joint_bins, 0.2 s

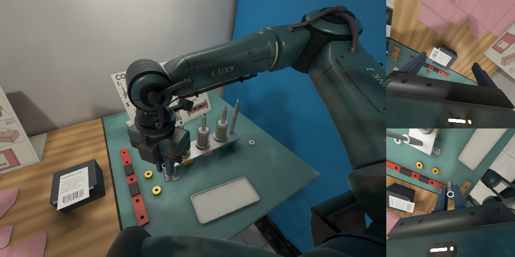R joints 109 24 -98 118 -75 82 -46, 334 -37 198, 0 0 -100, -67 -75 0, 15. L joints 119 63 -100 99 -74 104 -24, 431 340 295, 0 0 -100, 88 48 0, 110. Torso joints 376. Base. Head -19 41. Camera 109 -27 512, 71 -24 -66, -33 -95 0

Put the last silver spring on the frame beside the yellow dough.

135 131 131 102 138 139 101 23 128 128 128 128 128 128 128 255 128 128 128 128 128 128
